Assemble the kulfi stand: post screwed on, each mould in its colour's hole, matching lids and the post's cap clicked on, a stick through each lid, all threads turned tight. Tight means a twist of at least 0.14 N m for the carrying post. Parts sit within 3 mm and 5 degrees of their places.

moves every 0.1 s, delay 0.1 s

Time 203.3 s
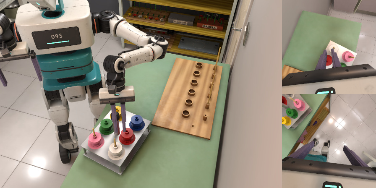C546 R376690451500600500402500478128e302635461 L480715412505591459401500489023e520679500

L539501537501501500500
L540501535
L542501533
L544500532
L545500530
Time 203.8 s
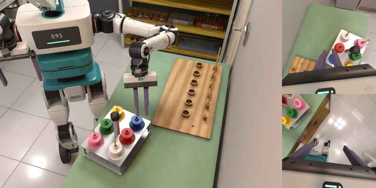C546 R376690451500600500402500478128e302635461 L502715432504591459401500490025e531678526

L546500528
L547500527
L547500527
L547500527
L547500526
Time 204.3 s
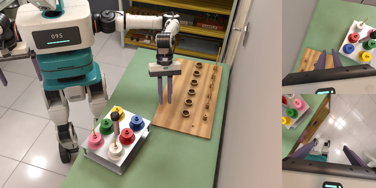C546 R376690451500600500402500478128e302635461 L528715447504591459401500490025e533675548

L547501526
L547500527
L547500527
L547500526
L547500526
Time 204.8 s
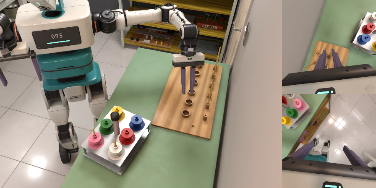C546 R376690451500600500402500478128e302635461 L556715464504591459401500490025e531672561

L547501526
L547502526
L544502525
L533506518
L519509511
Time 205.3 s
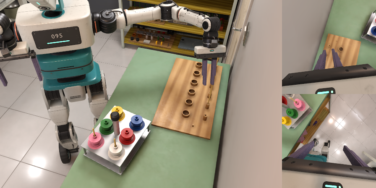C546 R376690451500600500402500478128e302635461 L579717477504591459401500490025e531672562

L508507505
hold
hold
hold
hold
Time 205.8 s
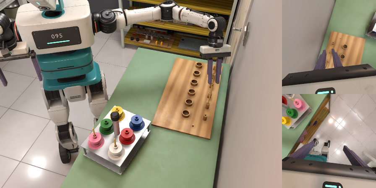C546 R376690451500600500402500478128e302635461 L581719479504591459401500490025e531672562

L501515499e501503500
L501530499e501503502
L501532499e500502504
L500525500
L500514500
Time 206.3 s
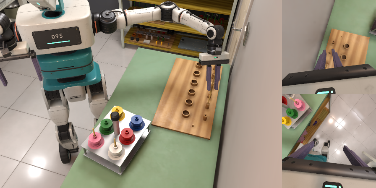C546 R376690451500600500402500478128e302635461 L582731478504591459401500489025e530673563

L500505500
hold
L500500500500500500475
hold
hold
hold
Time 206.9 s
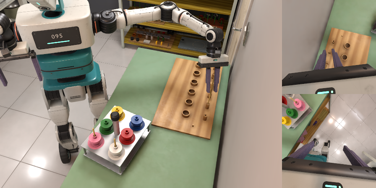C546 R376690451500600500402500478128e302635461 L582732478505591459401500489021e530673563

hold
L500500500
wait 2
L500484500
L500468500
L499456500
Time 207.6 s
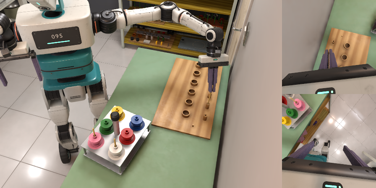C546 R376690451500600500402500478128e302635461 L582727478504591459401500489005e530672563

L496451499
L490450499
L483453499
L471462497
L460473496
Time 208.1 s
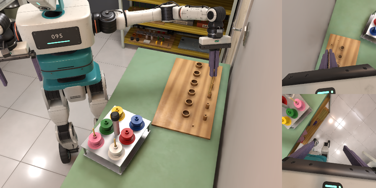C546 R376690451500600500402500478128e302635461 L574700477505591459401501489005e531672560

L453485495
L449495494
L448501490
L448502487
L449502484
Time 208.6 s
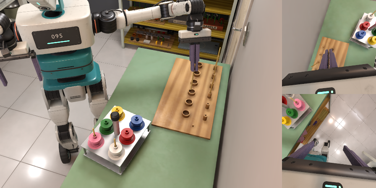C546 R376690451500600500402500478128e302635461 L550696474506591460401501489005e530671564

L450501483500500501500
L450501481
L451501479500500501500
L452501478
L452501478e503502464
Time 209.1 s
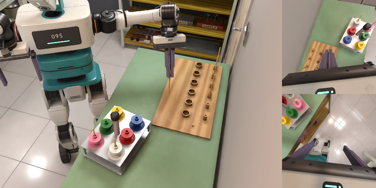C546 R376690451500600500402500478128e302635461 L523697463506591460401501488005e532673552

Re499498500 L452500478e501500461
L452500478e498500457
L452500478e495500453
L453500478500499501500
L452501478
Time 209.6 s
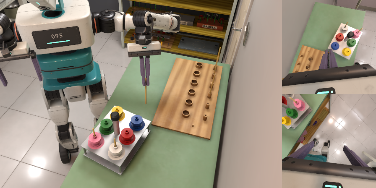C546 R376690451500600500402500478128e302635461 L497697451505591460401501488005e531673527

L452501478
L452500478e483490457
L453500478e480486460
L453501479e478484463
L456503480e477482468
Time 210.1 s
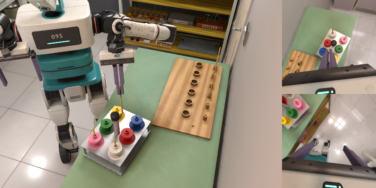C546 R376690451500600500402500478128e302635461 L470697439505592460401500487005e521667502

L468506485
L481509491
L492506496
L498502499
L500500500500500500500
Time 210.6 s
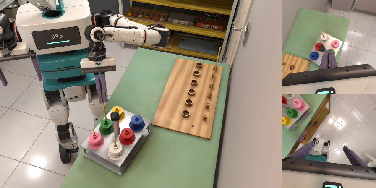C546 R376690451500600500402500478128e302635461 L458700433505591460401500488005e515665495

L500500501
hold
hold
hold
L500506500
L500512500
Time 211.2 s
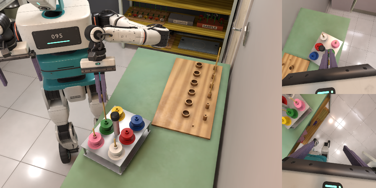C546 R376690451500600500402500478128e302635461 L458700433505591460401500487005e515666495

L500515500
L500517500
L500528500
L500540500
L501546500
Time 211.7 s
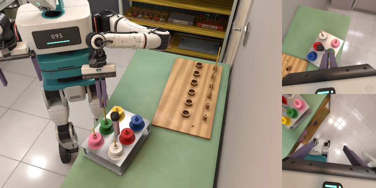C546 R376690451500600500402500478128e302635461 L458712433505591460401500487005e517673497

L500544500
L500533501e502513504
L500520501500500500515e502506503
L500509500
hold
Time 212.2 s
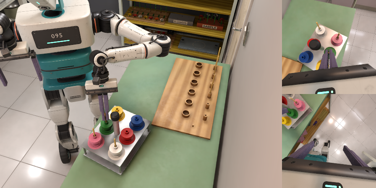C546 R376690451500600500402500478128e302635461 L458730433505591460401500487006e518679498

hold
hold
hold
L500484500
L501468500
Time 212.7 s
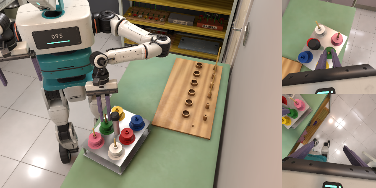C546 R376690451500600500402500478128e302635461 L458728433505591460401500487020e518678498

L505459503
L512459506500500500505
L527467512
L539479519
L546490523e524497546
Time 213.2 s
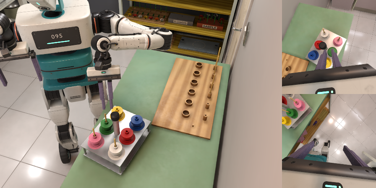C546 R376690451500600500402500478128e302635461 L466710437505591460401500488020e524672507

L547497523
L547501523
L547503523
L548504523
L548503523500499499500
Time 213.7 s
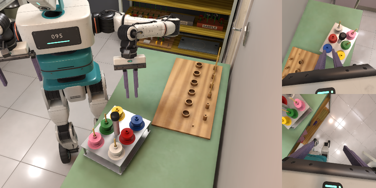C546 R376690451500600500402500478128e302635461 L495709451505591459401500488025e533673536

L547503523
L547503523
L548504523
L548504522
L547504523
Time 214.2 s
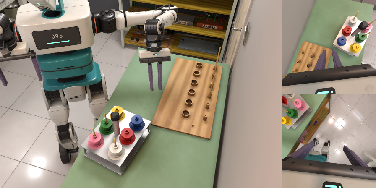C546 R376690451500600500402500478128e302635461 L518711463505591459401500487025e531673562

L547503523e493501530
L548503523501499500500
L548503523
L547504523
L547503523
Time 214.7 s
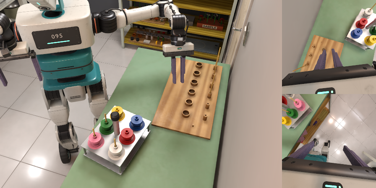C546 R376690451500600500402500478128e302635461 L544713476505591460401500486025e527673574

L548503523
L547504523
L547504523500499499500
L547503523e502503497
L547504522
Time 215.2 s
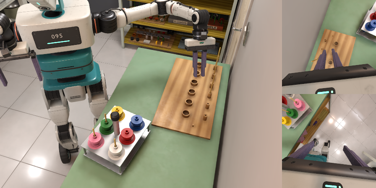C546 R376690451500600500402500478128e302635461 L570715489505591460401500486025e526673576

L544505520
L532508515
L519510509
L509507504
hold
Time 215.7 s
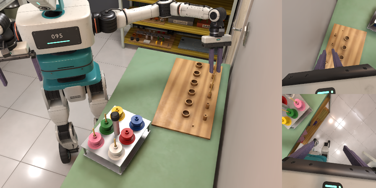C546 R376690451500600500402500478128e302635461 L587719498506591460401500486025e527673572

hold
hold
hold
L501515499
L501530498
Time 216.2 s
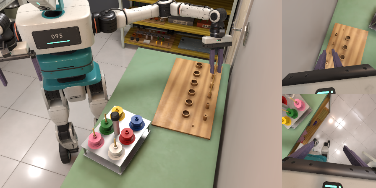C546 R376690451500600500402500478128e302635461 L588721497506591460401500486025e527673573

L500532499
L500525500
L500514501
hold
hold
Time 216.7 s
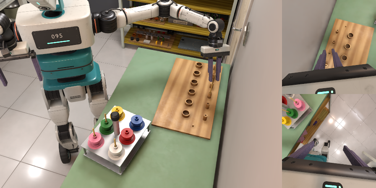C546 R376690451500600500402500478128e302635461 L588732497506591460401500486025e527673574

L500500500500500500475
hold
hold
hold
hold
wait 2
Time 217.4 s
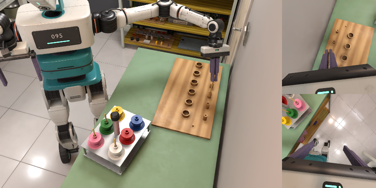C546 R376690451500600500402500478128e302635461 L588732497506591460401500486005e527673574

hold
L500483500
L500465499
L499453498
L497448496
L492448491500501500500
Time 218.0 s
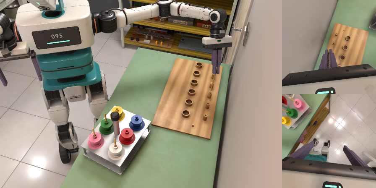C546 R376690451500600500402500478128e302635461 L587710496506591460401500486005e528672571

L486452483500502500500
L477464472500504500500
L470477464500505500500
L464490460500506500500
L461497460500507501500
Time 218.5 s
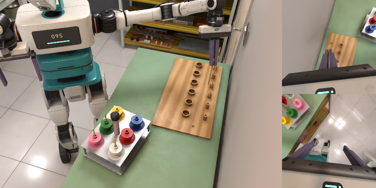C546 R376690451500600500402500478128e302635461 L572696479503591460400501494005e531672559

L458501462500507501500
L456501464500507501500
L454501466500507500500
L453500468499507500500
L453500470499507501500
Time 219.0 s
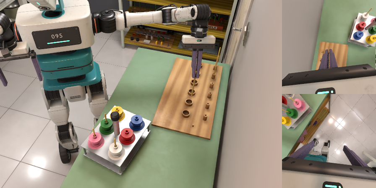C546 R376690451500600500402500478128e302635461 L550697461499591460400501506005e533673551

L452500471500507501500e500499479
L451501471500507501500e499498477
L451500471500507500500e499498475
L452500472500507500500
L452500472500507500500
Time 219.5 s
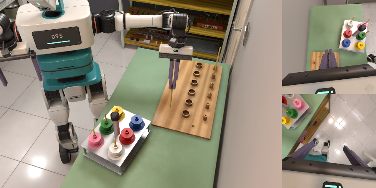C546 R376690451500600500402500478128e302635461 L523697445493592460402501519005e533672537

L451500472499507501500
L451500472499507501500
L452500472500507500500
L452501472500507500500
L452501472500507501500e486497464
